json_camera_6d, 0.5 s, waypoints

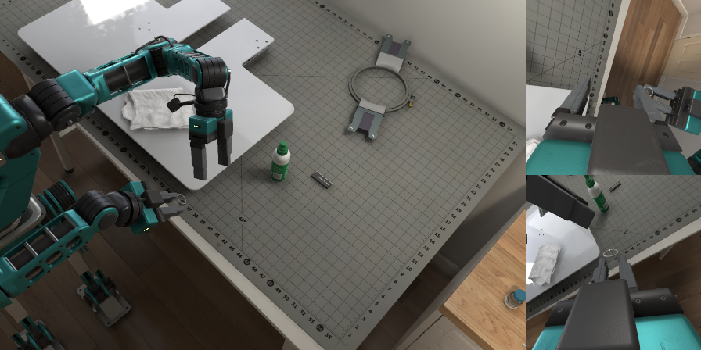R -192 64 1168, 53 -1 85, 44 86 -27, 22. L -110 -18 1197, -1 91 41, -52 35 -78, 80. Camera 1214, 7 -54 -84
{"right": {"position": [-0.192, 0.064, 1.168], "rotation": [0.724, -0.514, -0.460, 0.441, 0.857, -0.265], "gripper": 0.022}, "left": {"position": [-0.110, -0.018, 1.197], "rotation": [0.854, 0.222, -0.470, -0.519, 0.347, -0.781], "gripper": 0.080}}

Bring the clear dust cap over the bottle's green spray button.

{"right": {"position": [-0.181, 0.054, 1.150], "rotation": [0.829, -0.214, -0.517, 0.266, 0.964, 0.028], "gripper": 0.000}, "left": {"position": [-0.078, -0.031, 1.229], "rotation": [0.894, -0.036, -0.446, -0.341, 0.590, -0.732], "gripper": 0.080}}
